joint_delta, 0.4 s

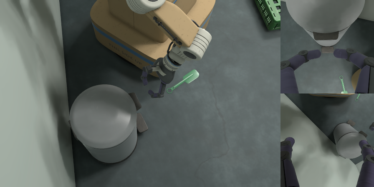R joints 158 -12 -105 72 -83 53 80, 410 -16 705, -1 0 -100, 0 100 0, 126, tips 0 -74 146, 0 74 147. L joints 115 -19 125 120 83 -39 -136, 471 279 413, 49 -27 -83, -48 -88 0, 22, tips 0 20 130, 0 -19 130. Torso joints 67. Camera 835 512 1418, -31 -22 -92, -58 82 0

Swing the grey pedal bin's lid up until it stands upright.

R544506511514497510510500 L548511511535513513455501t500500500i500500500 T472
